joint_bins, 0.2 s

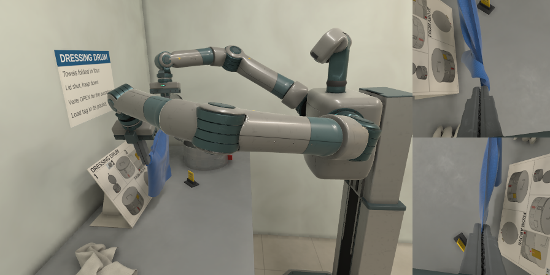R joints 124 16 -124 62 -43 82 -55, 724 -114 397, 0 16 -99, 100 -1 0, 2. L joints 105 34 -97 71 -59 81 -55, 726 168 322, 0 -41 -91, -100 1 -1, 1. Torso joints 711. Base. Camera 389 971 667, 14 -94 -31, -99 -13 -4

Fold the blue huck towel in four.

137 124 130 130 129 137 135 1 106 141 139 149 138 98 124 0 128 128 128 128
